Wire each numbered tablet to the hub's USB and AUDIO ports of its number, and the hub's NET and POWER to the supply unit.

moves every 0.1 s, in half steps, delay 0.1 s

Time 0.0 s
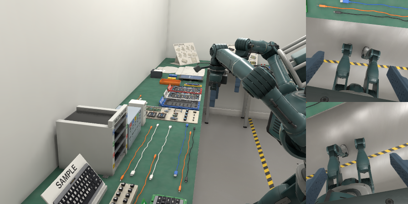C518 R610592598499600500532500595110e664551649 L570595547500600501531499595110e588554475

hold
R494508503501500504500 L497508496501500504500
R487522508504500509500 L494522491504500509500
R473546517507500517500 L490542479505500517500
R458568526509500527500 L484562468509500527500
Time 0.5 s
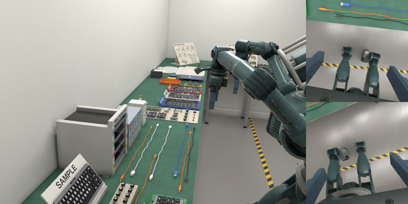C518 R608596599494600502532500595110e664552650 L569598545495600502531499595110e588554473

R451582531510500533500e506524523 L481574461512500532500e508522430
R447586534512500534500e504522520 L478580459510500535500e510524431
R447584534512498534500e497524519 L480578459510500535500e509528437
R449582534512498534500 L481576461510500535500e508532442
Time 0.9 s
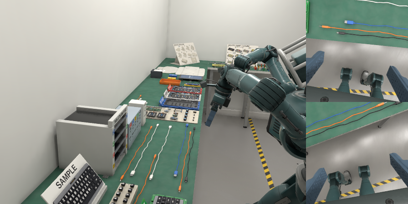C518 R597614606471595510531500595110e664557654 L565615537470595509531500595110e589559459

R458568526509500529500 L484562468509500529500e506528454
R471546517508500521500 L490542477507500519500
R484524511504500511500 L496522489504500509500
R494510503 L499508496501500504500
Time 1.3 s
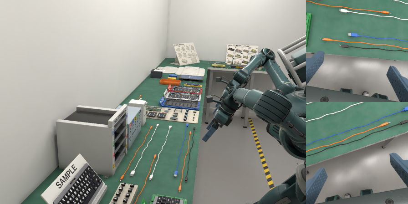C518 R589627611453587515531500595110e662561657 L562627530453587515531500595110e591565449

hold
hold
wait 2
L500500500 B501500500
B509500503
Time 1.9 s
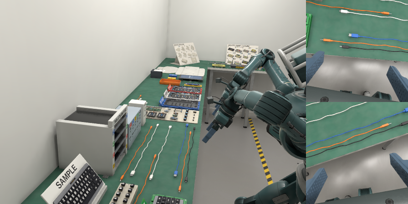C518 R588627611453587515531500595110e662562658 L562627530452587516531500595110e591566448

B522501507
B536502512
B547503515
B555504518
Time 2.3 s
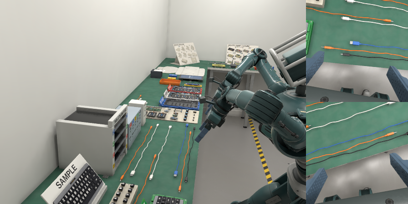C518 R576627612452587514529500596110e651562660 L552627530452586514528500596110e584566449

B559505519
B558504519
B554503518
B546503515
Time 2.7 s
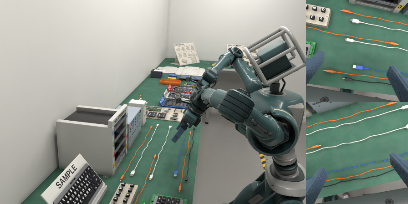C518 R546628612452587511523500597110e620562664 L527627529451587512523500597110e565566450

B535503511
R502498500 B521502507
hold
hold
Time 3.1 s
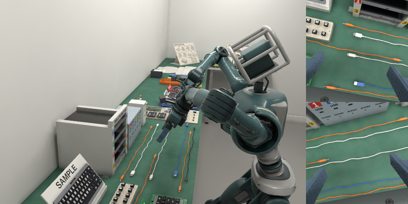C518 R531628611452587510520500598110e599562666 L514628528451587510520500598110e552566450

hold
hold
hold
hold
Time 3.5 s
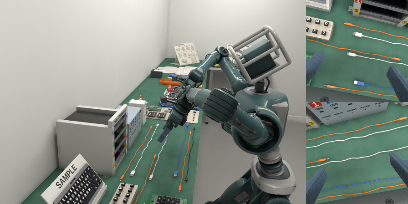C518 R532627611451587510520500598110e600562666 L515627528451587510520500598110e553566450

R500500500500500500460
R497504496500504500460 L498502498
R494508491500510500460 L497502494500498500500
R489514484500518500460 L494504489500496500500
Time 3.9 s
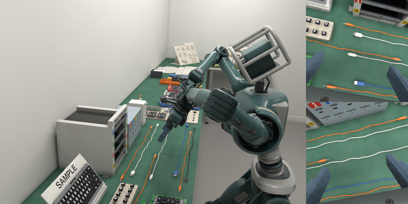C518 R532628611452587511522500597092e599562665 L515627528451587510520500598110e553566449

R484520479500524500460 L493506483500494500460
R479526473500530500460 L490508479500492500460
R478530469500536500460 L488510476500490500460
R478530469500538502460 L483512471500488500460
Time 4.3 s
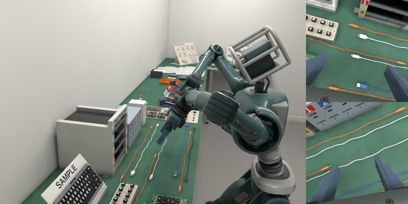C518 R528633606455587520542500591056e589558657 L513629524450587507515500599096e553567448

R478530469500536502463e441492429 L481512465500488500460
R478530467500536500500 L481514461500486500460
R478530467500536500500 L478516459500484500460
R478532469500536500500 L476518458500484500460
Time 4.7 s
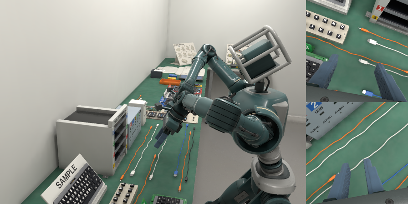C518 R523640598463587532566500575020e575557641 L509632516450587502504500600060e555571444

R478532467500536500500 L478516457500484500465
R480530467500536502500 L478516457500482500500e504530479
R480530467500536502500 L478516457500482500500
R480530467500536500500 L476516458500484500500
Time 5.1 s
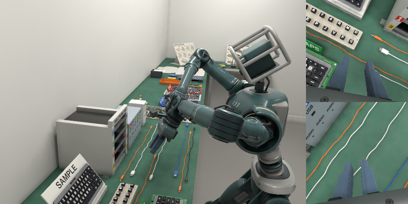C518 R518646591473587542584500554015e565561627 L504636506450587496491500600024e556577439

R480530467500536500500 L478516457500484500500e507528482
R480530467500536500500 L478516457500484500500e505534483
R479530465500536502500 L478516457500484500500
R482532467500536502500 L479514461498484500500
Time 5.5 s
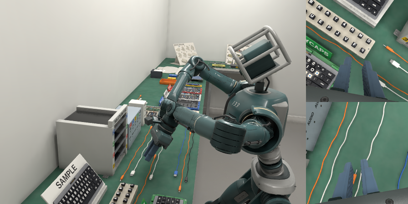C518 R514653584486587548596500528015e557569615 L499639497451587490479500598020e557583435

R484534468500536500500 L481512465498486502500
R487538472500536500500e476562468 L484512470500488502500
R491540475500534502500e478568482 L487510474500490500500
R496540480500532502500e483564485 L488508480500492500500
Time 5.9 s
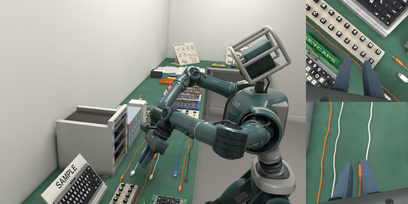C518 R511661577500587550600500500015e552581605 L495642489452586485469500595020e559586433

R499534484500528500500 L491506483500494500500
R500526488500520500500 L496504489500496500500
R499516494500512500500 L497502492
hold
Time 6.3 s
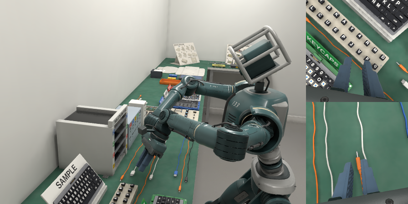C518 R510668574509586549598500482015e549592601 L494643486453587483466500594020e559587432

R500502500
L500500500
hold
R500502500
R501514504
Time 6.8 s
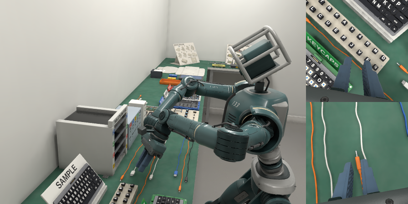C518 R510668574510586549598500481015e549593600 L493643486453587483466500594020e559588432

R502528510500502500500e496522509
R500538510e497534517
R501542508e496536511
R501532504
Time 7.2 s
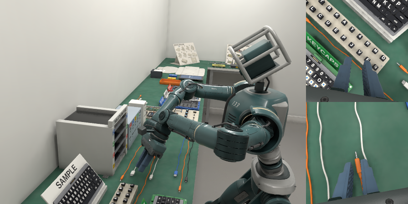C518 R510675576510586549598500480015e548597602 L493643486453587483466500594020e559588432

R500520500
R500510500
R500508500498500502497
hold
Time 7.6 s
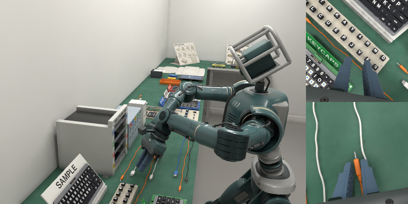C518 R510678576510586549598500480014e548600602 L494643485453586483466500594020e559587432

R498508500
hold
hold
R498508500500500500488 L498500500500498500495
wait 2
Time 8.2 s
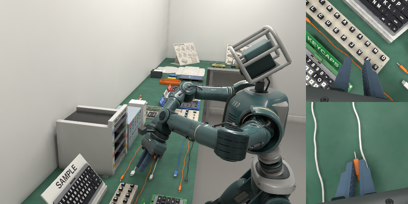C518 R511678576511586549598500479008e548600602 L494643485453586482465500594020e559587432

hold
R497506505 L498502502
R500502512 L499506506500496500500
R503496528 L501508516500488500500
R508488545 L503512526500482500500
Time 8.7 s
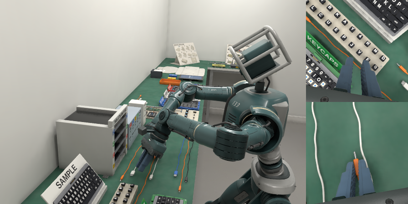C518 R511678577510586549598500480007e548600603 L493644486453586482464500593015e559587433

R511486559 L506516531500476500500
R515490571 L506518533500472500500
R516494578 L504518536500472500500
R517496582 L505520538500472500500
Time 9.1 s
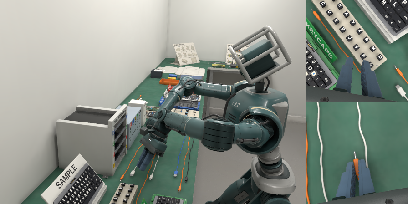C518 R513676589510587549598500480007e549595615 L494647492457586474448500585015e550584441

R517496582 L507520537500472500500
R517498582 L507520537500472500500
R517498584 L507520537500470500500e464492559
R517498582 L507518539500470500500
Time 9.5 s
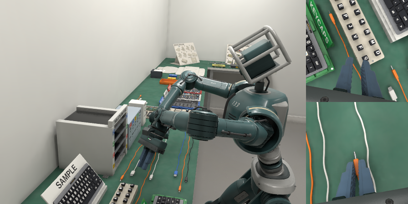C518 R517675607510587549598500480007e553591631 L495651501464586465431500572015e541582453

R517498582e533500569 L507518539500472500500
R519498582e537504571 L505520538502472500500
R519500582e541508568 L504520536502472500500
R517498582e542514566 L506524533500472500500
